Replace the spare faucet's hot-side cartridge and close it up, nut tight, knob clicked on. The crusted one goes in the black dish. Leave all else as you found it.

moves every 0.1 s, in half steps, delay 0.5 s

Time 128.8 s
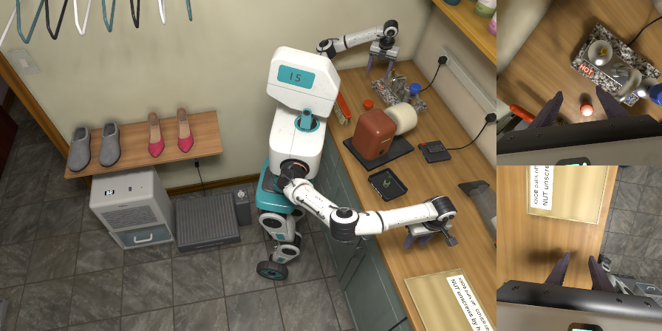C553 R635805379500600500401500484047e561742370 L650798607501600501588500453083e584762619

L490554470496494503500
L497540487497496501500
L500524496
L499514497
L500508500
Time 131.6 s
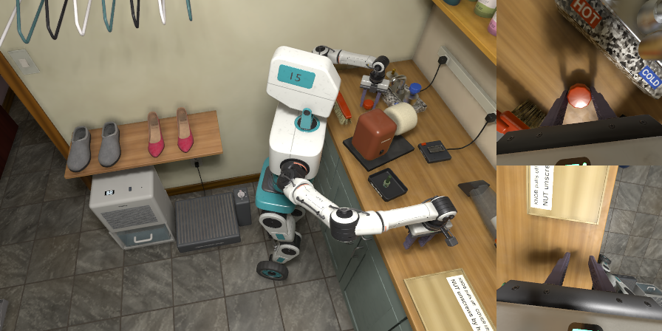C553 R635805379500600500401500484047e561742370 L641826583500600500593500462051e579773623

L512444529
L521436547
L530434560
L536436566
L541436566
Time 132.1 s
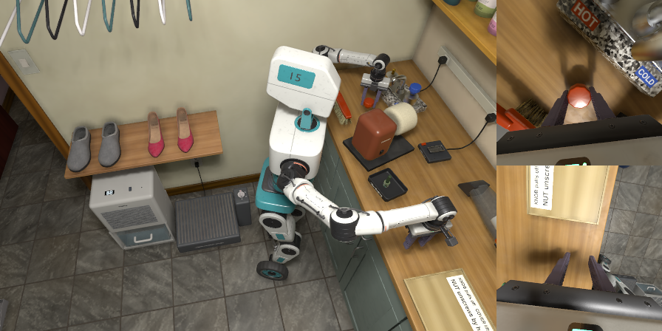C553 R635805379500600500401500484047e561742370 L642823583500600500593500462051e579772622

L548440565
L556446562
L567454557
L575462552
L572472544
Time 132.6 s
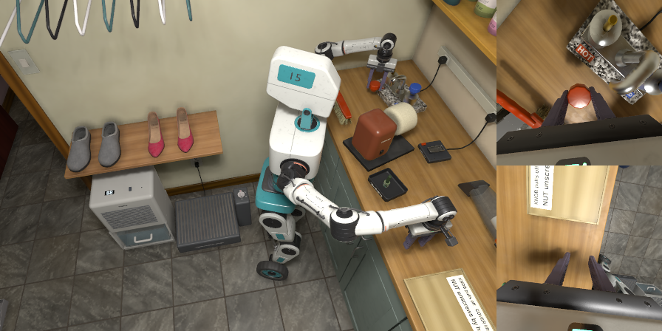C553 R635805379500600500401500484047e561742370 L649805598499600499593500462051e582767621

L565480535
L553490527
L541502521
L527510514
L511510505
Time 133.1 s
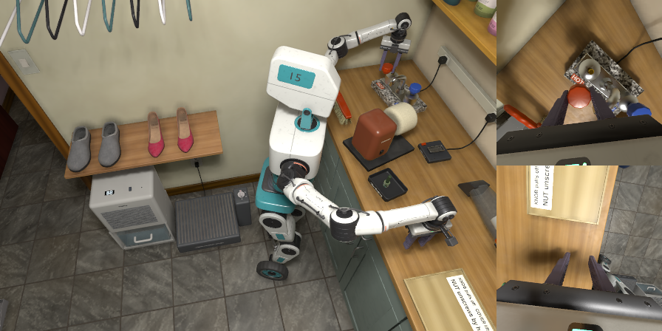C553 R635805379500600500401500484047e561742370 L666792614499600498593501462051e595754611

L502508501
L499504502
L502502501
hold
hold
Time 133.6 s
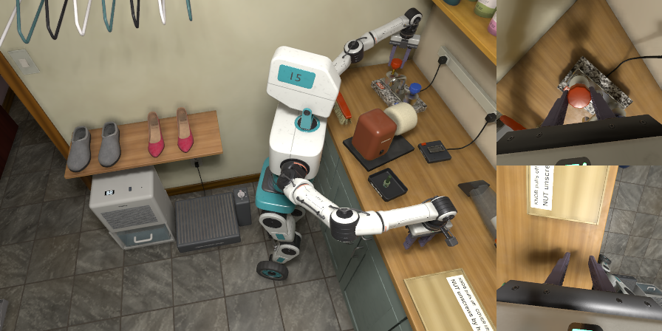C553 R635805379500600500401500484047e561742370 L677791619499600499593500462051e611749595

hold
L498508499
L498518499
L500524500
L498526499
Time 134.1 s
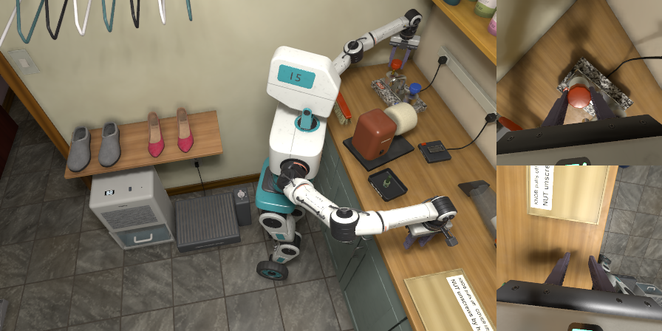C553 R635805379500600500401500484047e561742370 L677792620500600500593500462051e610749596

L498526499
L500526500
L500528500500500500500
L500536500
L500542500
